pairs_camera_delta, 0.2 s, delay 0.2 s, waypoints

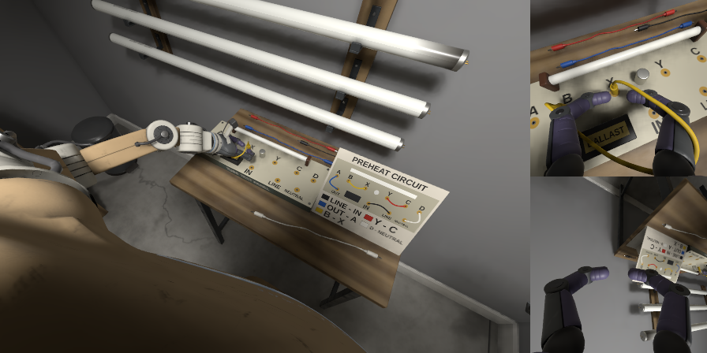R 467 211 377, 6 -11 99, -100 -8 6, 25, tips 0 -21 130, 0 20 130. L -60 -97 783, 57 -1 82, 63 64 -43, 20, tips 0 19 130, 0 -18 131. Base. Head 31 56. Camera 1420, 0 -56 -83

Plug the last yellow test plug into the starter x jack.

R: position x=+0 y=-1 z=+1 grip=+1 thumb thumb_x=+0 thumb_y=+0 thumb_z=+1 index index_x=+0 index_y=+1 index_z=+0 | L: position x=+10 y=+22 z=-32 rotation rx=+0.5 ry=+0.2 rz=-0.2 grip=-1 index index_x=+0 index_y=+0 index_z=+0 | base forward=+0 left=+0 turn_left=+0.0
